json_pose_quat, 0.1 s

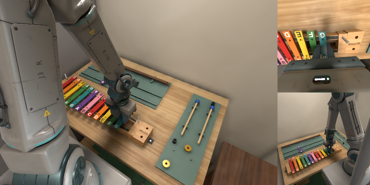R 345 38 873, -1 0 -100, 0 -100 0, 20. Camera 67 -213 1436, 58 36 -73, 53 -85 1
{"arm": {"position": [0.345, 0.038, 0.873], "rotation": [0.002, 1.000, -0.002, -0.007], "gripper": 0.020}}

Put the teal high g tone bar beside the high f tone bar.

{"arm": {"position": [0.345, 0.038, 0.869], "rotation": [0.002, 1.000, -0.002, -0.006], "gripper": 0.014}}
